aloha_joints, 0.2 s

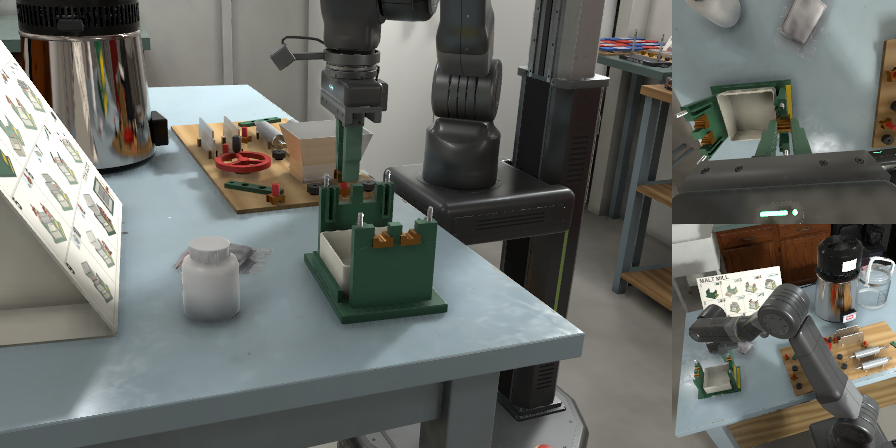R joints -50 36 73 0 70 55, 456 371 964, 0 0 -100, -9 -100 0, 19. Torso joints 398. Base. Camera 823 1241 1256, -35 -86 -36, -93 37 3
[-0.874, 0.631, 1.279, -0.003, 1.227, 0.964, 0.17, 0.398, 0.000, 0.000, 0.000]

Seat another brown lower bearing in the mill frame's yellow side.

[-0.876, 0.633, 1.285, -0.004, 1.220, 0.976, 0.00, 0.398, 0.000, 0.000, 0.000]
